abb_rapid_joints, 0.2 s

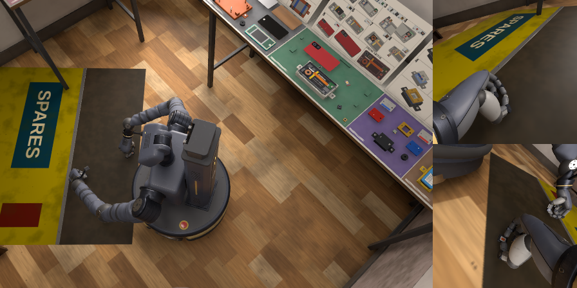R joints 23 42 -53 83 85 -56 -65, 404 -182 4, -13 1 -99, 13 99 0, 6, tips 18 32 106, 18 61 108, 7 44 66, -10 41 60, -22 41 54. L joints 44 9 -63 39 72 -26 3, 634 30 2, -10 -39 -92, -97 26 0, 0, tips 17 -35 106, 19 -56 108, 6 -44 66, -10 -41 60, -21 -40 54. Torso joints 45. Base. Camera -280 521 2164, 8 -39 -92, -96 -29 4
T_ROB_R: MoveAbsJ [22.7,41.8,-52.7,83.1,85.3,-56.1,-65.5], vmax, fine, tool0;
T_ROB_R: g_MoveTo 5.7;
T_ROB_R: Set_thumb [17.8,31.6,106.4];
T_ROB_R: Set_index [18.0,60.5,107.9];
T_ROB_R: Set_middle [6.7,44.2,66.4];
T_ROB_R: Set_ring [-9.7,41.0,59.6];
T_ROB_R: Set_little [-21.6,40.8,53.9];
T_ROB_L: MoveAbsJ [44.2,9.3,-62.6,38.7,72.0,-25.6,2.6], vmax, fine, tool0;
T_ROB_L: g_MoveTo 0.0;
T_ROB_L: Set_thumb [17.4,-35.3,106.1];
T_ROB_L: Set_index [18.6,-55.5,108.1];
T_ROB_L: Set_middle [6.1,-44.1,66.2];
T_ROB_L: Set_ring [-10.1,-41.3,59.7];
T_ROB_L: Set_little [-21.4,-40.4,54.0];
Set_torso [44.8];
Set_base [0.0,0.0,0.0];

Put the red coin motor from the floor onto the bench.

T_ROB_R: MoveAbsJ [23.0,42.6,-52.5,84.9,85.1,-56.6,-63.9], vmax, fine, tool0;
T_ROB_R: g_MoveTo 2.9;
T_ROB_R: Set_thumb [17.5,33.6,104.8];
T_ROB_R: Set_index [17.9,57.8,106.4];
T_ROB_R: Set_middle [6.7,44.2,66.3];
T_ROB_R: Set_ring [-9.8,41.1,59.4];
T_ROB_R: Set_little [-21.0,39.9,54.5];
T_ROB_L: MoveAbsJ [44.4,10.9,-63.3,42.3,69.2,-26.5,7.0], vmax, fine, tool0;
T_ROB_L: Set_thumb [17.7,-37.6,104.9];
T_ROB_L: Set_index [18.6,-52.8,106.7];
T_ROB_L: Set_middle [6.1,-44.1,67.2];
T_ROB_L: Set_ring [-10.5,-41.6,59.4];
T_ROB_L: Set_little [-21.1,-40.3,53.9];
Set_base [0.1,0.0,0.0];
